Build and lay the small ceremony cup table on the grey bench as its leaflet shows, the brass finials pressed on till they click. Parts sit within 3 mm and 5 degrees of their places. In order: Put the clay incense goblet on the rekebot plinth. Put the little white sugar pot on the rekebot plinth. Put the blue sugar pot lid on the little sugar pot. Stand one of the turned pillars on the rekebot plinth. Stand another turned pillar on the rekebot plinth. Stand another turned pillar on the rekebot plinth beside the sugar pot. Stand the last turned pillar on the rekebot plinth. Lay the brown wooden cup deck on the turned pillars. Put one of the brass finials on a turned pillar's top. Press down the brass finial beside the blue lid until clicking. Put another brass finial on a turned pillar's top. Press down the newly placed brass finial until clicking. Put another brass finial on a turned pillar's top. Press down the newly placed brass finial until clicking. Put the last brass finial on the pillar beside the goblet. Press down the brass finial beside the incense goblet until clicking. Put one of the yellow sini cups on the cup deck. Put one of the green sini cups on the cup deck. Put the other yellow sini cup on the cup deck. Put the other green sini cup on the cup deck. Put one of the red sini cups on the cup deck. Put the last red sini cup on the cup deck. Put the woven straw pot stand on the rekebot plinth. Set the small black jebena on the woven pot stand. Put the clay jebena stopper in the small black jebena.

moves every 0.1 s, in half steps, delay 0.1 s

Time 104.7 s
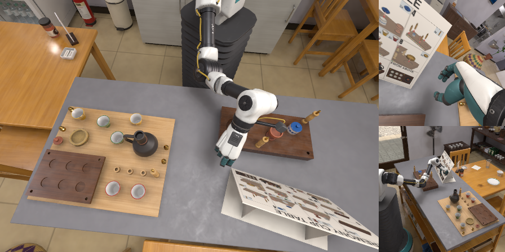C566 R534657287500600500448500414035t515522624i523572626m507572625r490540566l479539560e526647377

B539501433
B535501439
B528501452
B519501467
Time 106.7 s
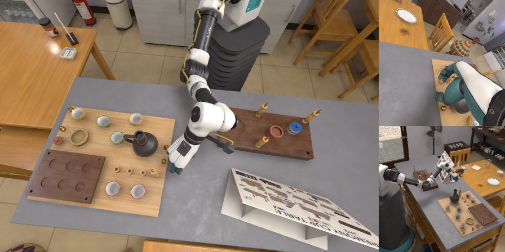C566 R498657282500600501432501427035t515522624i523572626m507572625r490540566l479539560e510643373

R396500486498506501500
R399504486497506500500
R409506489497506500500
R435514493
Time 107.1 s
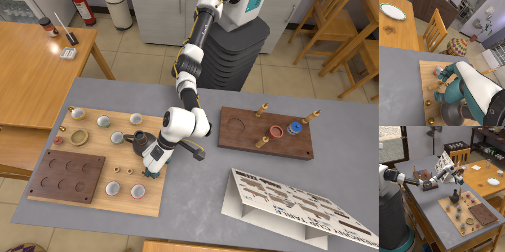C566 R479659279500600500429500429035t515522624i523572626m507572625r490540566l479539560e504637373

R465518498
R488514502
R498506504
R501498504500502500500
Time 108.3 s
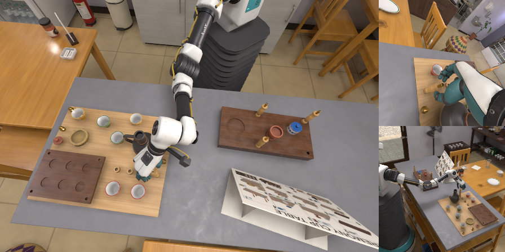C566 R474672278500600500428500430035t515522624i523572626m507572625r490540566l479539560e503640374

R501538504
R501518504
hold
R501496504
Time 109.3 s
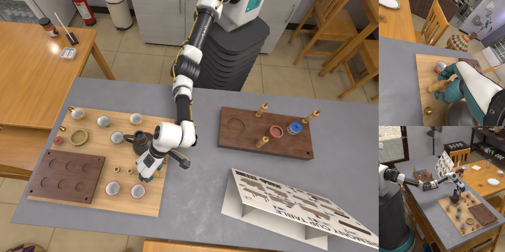C566 R474677278500600500428500430026t516526624i523567626m506567625r490540566l479539560e504642375

Rt499504500i500494500m500495500
Rt499504500i500494500m500495500
Rt500504500i500494500m500495500
Rt500501500i500499500m500499500
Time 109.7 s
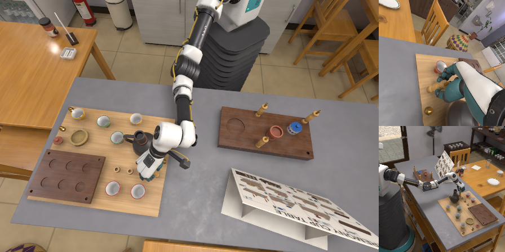C566 R474677278500600500428500430018t515529625i524561626m507562626r490540566l479539560e504642375

Rt501512497i499495498m499495498r500500499l500500499
Rt502523492i498490496m499491495r500500497l500500497
Rt503529488i498486494m499487493
Rr500500497l501500497
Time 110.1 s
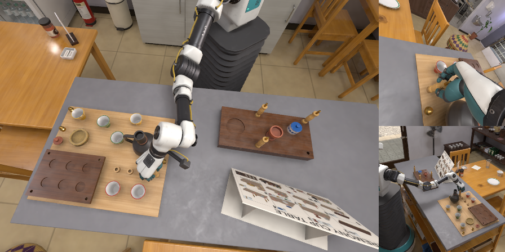C566 R474677278500600500428500430014t515532624i524560625m506561625r490540563l479539557e504642375

Rt503527489i497485494m500486494r500500497l501501497
hold
R501484504r500500497l500500498
R502462506m499485493l500500498
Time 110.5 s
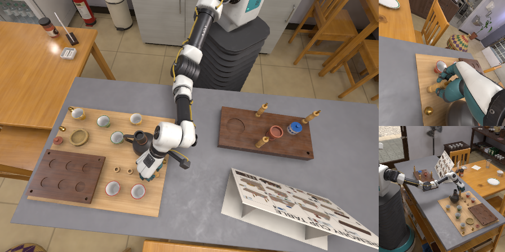C566 R474677278500600500428500430014t515532624i524560625m506562625r490540560l479540554e504642375

R522452508498494501500r500501497l500500498
R557460513500488500500
R591476517500482500500
R610482519500478500500r500501499l500501499
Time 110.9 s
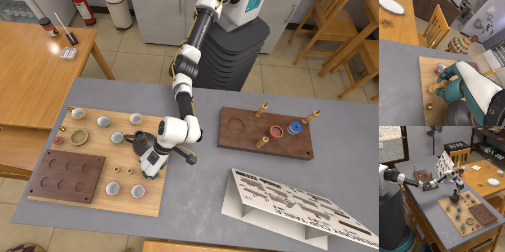C566 R483670279500600500433500426013t515532624i523559625m505562625r490541557l479540552e502643377

R619486520500474500500
R620488519502474499500i499490496m500484492r499501499l500501499
R620488519502474499500
R623486519500474500500
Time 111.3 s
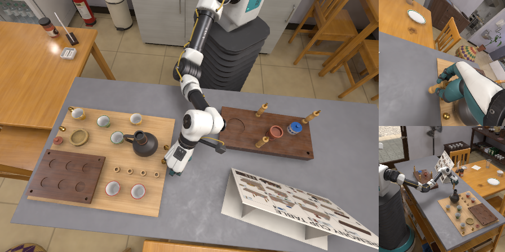C566 R506669282500600500447500415012t516532624i524557624m505562625r490542557l478541551e508650378

R622486520500474500500t500519494i498493498m500487495r500501499l500501499
R622488520500474500500t500518494i498494498
R620488519502474499500r500501499l500501500
R620486519502474499500
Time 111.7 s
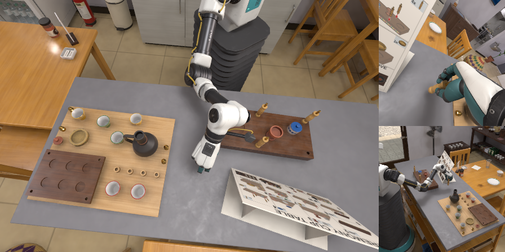C566 R530667286499600500462500407013t516532624i523557625m505562626r490543556l478542551e521656378

R620486519500476500500
R620486519499476498500
R622488520499474498500
R620488519500474500500t499519494
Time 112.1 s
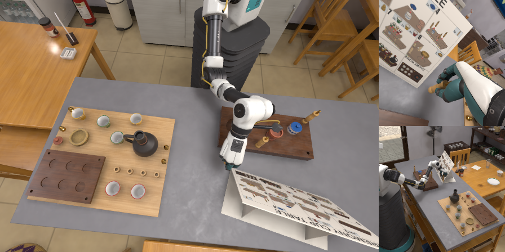C566 R553665289500600500478500402013t516532624i523557625m505562626r490543556l478542551e538658379

R620488519500474500500
R620488519500474500500
R620486521500474500500
R620486521500476500500
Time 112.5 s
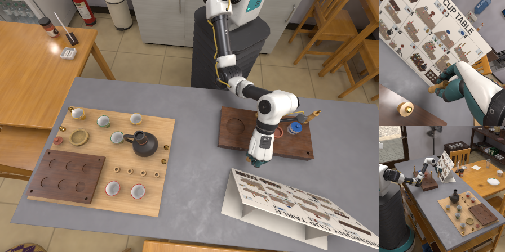C566 R577663292500600500496500400013t516532624i523557625m505562626r490543556l478542551e556657381

R619488520499476498500
R620488519499474498500
R620486519499474498500
R620486519500474500500t498519493i499494498m501487493
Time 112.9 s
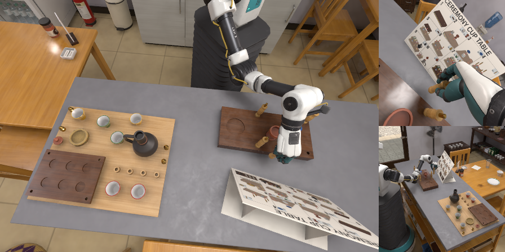C566 R600662295500600500513500401013t516532624i523557625m505562626r490543556l478542551e571652384

R620488519500476500500
R622488520500474500500
R619486520499476498500t500520493m499486494
R616486520499476498500
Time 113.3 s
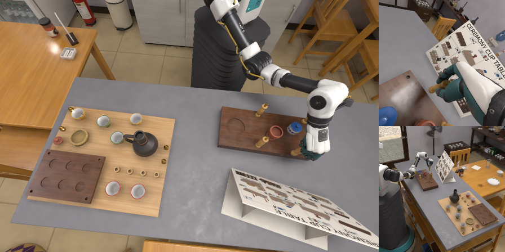C566 R626660299500600500531500405013t514532624i524556625m507563626r490543556l478542551e583643387

R602488518499478498500t501523491i498494498m498484493
R579490516500482500500t502526490i498492497m499483492
R549492509499490498500t502527489m499482491
R522494505499496498500i498491496
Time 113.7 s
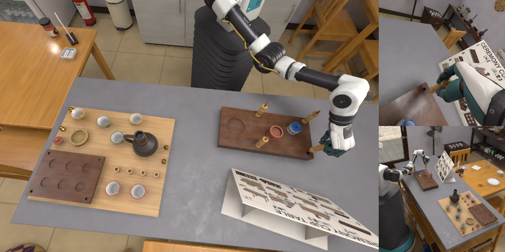C566 R641659301500600500541500409012t514532624i523556625m507563626r490543556l478542551e590634388

Rt501519493i499495498m498485493
Rt501518494
hold
R500500503
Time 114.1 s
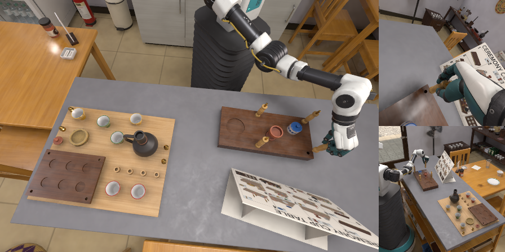C566 R641659301500600500541500409013t514532624i523556625m505563625r490543556l478542551e590634388

R503516503
R504534505
R504542505
R503536503
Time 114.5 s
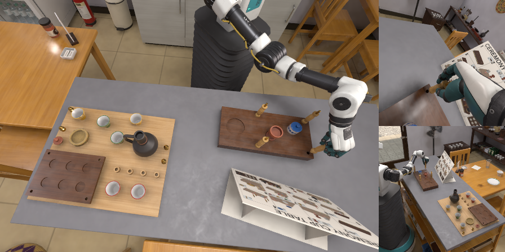C566 R641664301500600500541500409013t514532624i523556625m505563625r490543556l478542551e590636389

R501528504
R500520503
R500508503
hold
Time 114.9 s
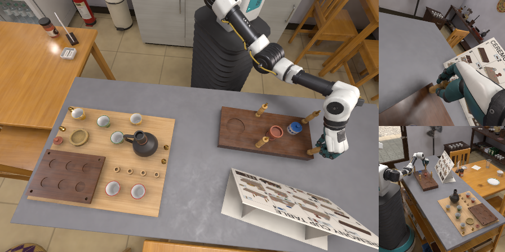C566 R641669301500600500541500409013t514532624i523556625m505563625r490543556l478542551e589638389

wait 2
R500502503
R500506503
R500510503
R500508503
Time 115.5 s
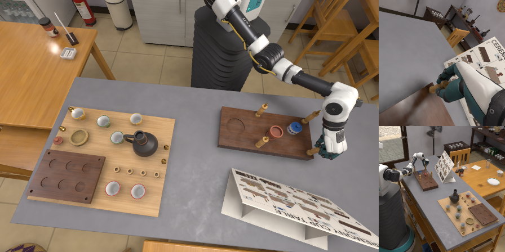C566 R641670301500600500541500409013t514532624i523556625m505563625r490543556l478542551e589638389

hold
R498500504
Rt501519493i499496499
hold
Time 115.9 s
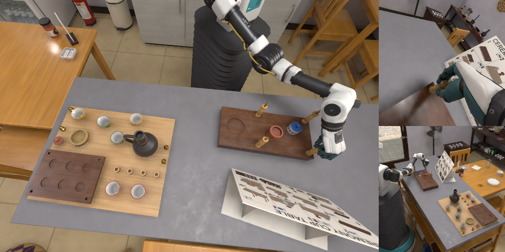C566 R641671301500600500541499409013t514532624i523557625m505563625r490543556l478542551e589639389

Rt501522492i499494498m500484492
Rt500511497i499497499m500492497
Rt500499500i500500499m500499500
Rt500498500i500502500m500502500
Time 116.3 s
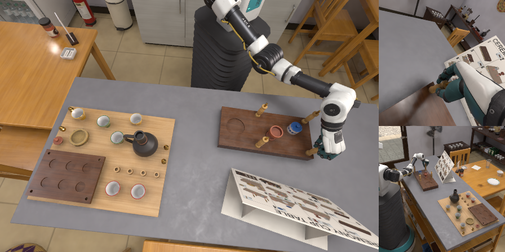C566 R641671301500600500541499409014t514531624i523557625m505563625r490543556l478542551e589639389

Rt500496500i500505500m500504500
Rt500492500i501513501m500509500r500499502l500499501
Ri500512501m501508500r500498506l501498505
Rt501496500m501504500r500498506l500499503
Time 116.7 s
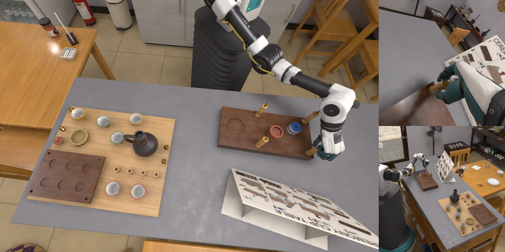C566 R641672301500600500541500409031t514524624i524568625m505571626r490541558l478541553e589639389

Rm501500500r500497504l501498505
R501486502r500500504l501499504
R501466502
R500446503r500501503
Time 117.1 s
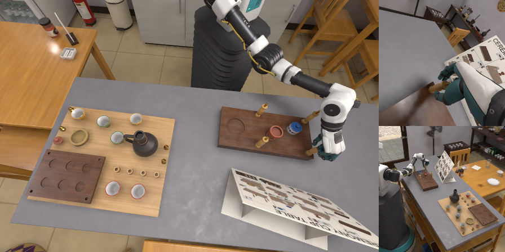C566 R641670301500600500541500409033t515523624i523571626m506571626r490540564l479539558e589638389

R501436504l500500502
R490438498500502500500
R472448487500504500500
R445466473501508502500
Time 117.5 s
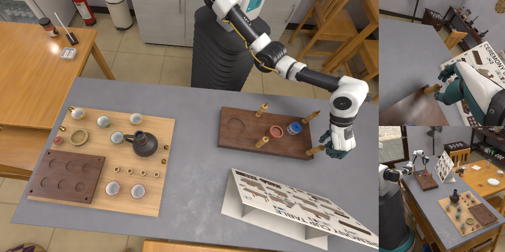C566 R638658299500600500539500408033t515523624i523571626m506571626r490540566l479539560e589634387

R422482458500510500500
R409494450500512500500
R403498450500514500500
R406496450500514500500
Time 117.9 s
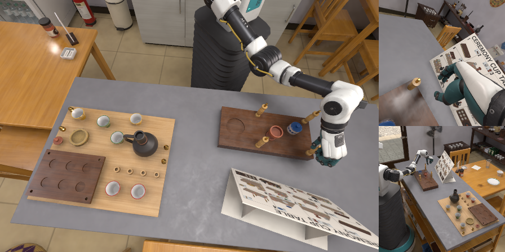C566 R623657290500600500533500406033t515523624i523571626m506571626r490540566l479539560e581635381

R410494452500514500500
R423494459498512501500
R439494469498510501500
R463496483
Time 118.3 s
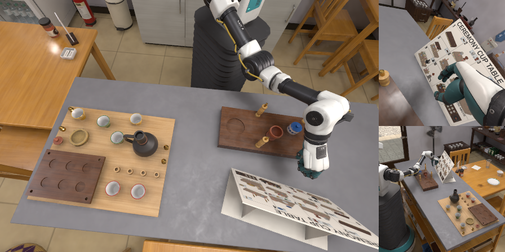C566 R607657281500600500525500403033t515523624i523571626m506571626r490540566l479539560e574634376

R483496495
hold
hold
hold
Rt500499500i500502500m500499499
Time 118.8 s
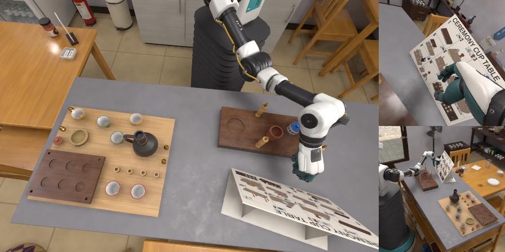C566 R605657280500600500524500403034t515523624i523571626m506571625r490540566l479539560e572634375

Rt500492502i499510502m499491494
R500496503t499480502i496523502m499480479
Rt500471499i495525499m500475461
Rt500474497i494523496m500483462
Ri495512496
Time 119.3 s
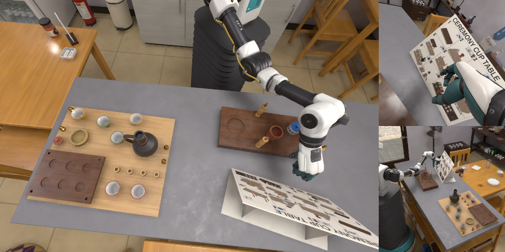C566 R605657280500600500524500403057t515499625i519596627m505546593r490540566l479539560e572634375

Rm501498491
Rm500500495
Rm500501495
hold
